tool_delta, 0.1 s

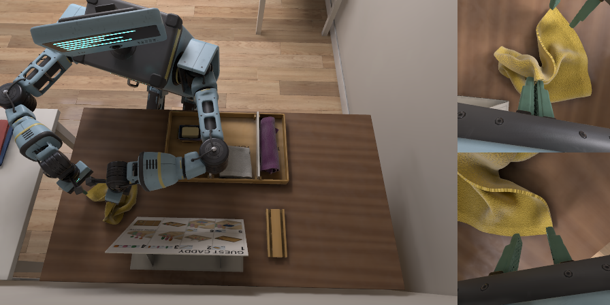R -541 1106 322, 11 99 -8, -62 0 -78, 40. L -408 1060 276, -34 94 -8, 15 13 98, 3. Base. Camera 1157, 1 92 39, 100 -1 0

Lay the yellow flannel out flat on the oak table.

R501500501 L500500500500500500497 B500500500
